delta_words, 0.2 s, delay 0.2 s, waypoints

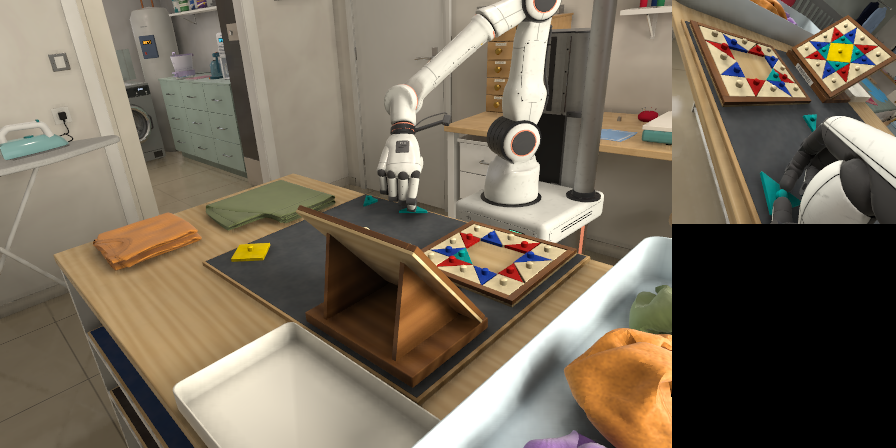R 150 486 1163, 0 100 0, -21 0 -98, 0, tips 24 49 154, 26 80 156, 9 61 100, -14 57 89, -30 56 80. Base. Camera 510, -4 40 92, 99 10 0

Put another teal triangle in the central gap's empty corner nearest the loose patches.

R right 10 up 30 near 20 cw 1 close 1t500503500i500498499m500501495r500501495l500501496 B500499500
